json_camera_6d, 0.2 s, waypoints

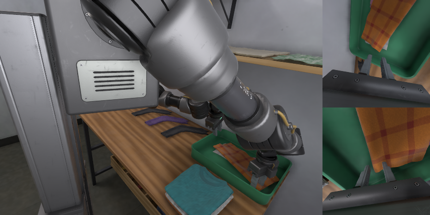R 401 318 710, -2 92 40, 92 -14 35, 36. L 283 119 860, 25 74 63, -71 58 -40, 26. Base. Camera 585, 5 -91 -41
{"right": {"position": [0.401, 0.318, 0.710], "rotation": [-0.380, -0.378, 0.844, 0.925, -0.140, 0.354], "gripper": 0.036}, "left": {"position": [0.283, 0.119, 0.860], "rotation": [0.661, 0.341, -0.669, -0.706, 0.585, -0.399], "gripper": 0.026}, "base": [0.000, 0.000, 0.000]}

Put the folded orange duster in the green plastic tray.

{"right": {"position": [0.400, 0.323, 0.712], "rotation": [-0.382, -0.375, 0.844, 0.924, -0.142, 0.355], "gripper": 0.036}, "left": {"position": [0.283, 0.119, 0.861], "rotation": [0.661, 0.338, -0.670, -0.704, 0.589, -0.397], "gripper": 0.026}, "base": [0.000, 0.000, 0.001]}
